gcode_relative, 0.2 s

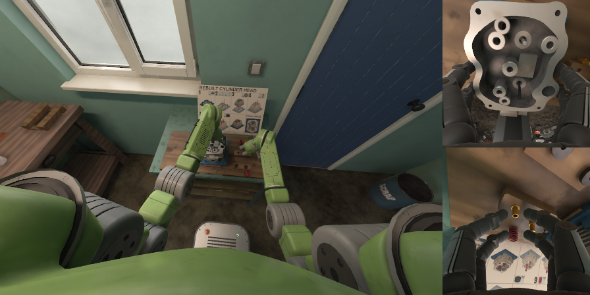R 564 -102 70, 34 20 -92, -50 87 0, 21, tips 18 -19 146, 18 18 147, -18 19 146, -18 -19 146. L 544 89 118, 3 1 -100, 16 -99 -1, 109, tips 18 62 148, 18 -63 147, -18 -69 147, -18 73 147. Base. Head 5 58. Camera 103 6 815, 53 5 -85, 9 -100 0

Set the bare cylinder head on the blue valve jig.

T1 G91 G1 X0.0 Y0.0 Z0.0 A0.0 B0.0 C0.0 S21.9
T2 G91 G1 X-0.1 Y0.2 Z13.7 A0.0 B0.0 C0.0 S126.1
T2 M100 (thumb) 0.0 13.3 -3.0
T2 M100 (index) 0.0 -14.1 -3.7
T2 M100 (middle) 0.0 -13.5 -6.8
T2 M100 (ring) 0.0 12.4 -7.4
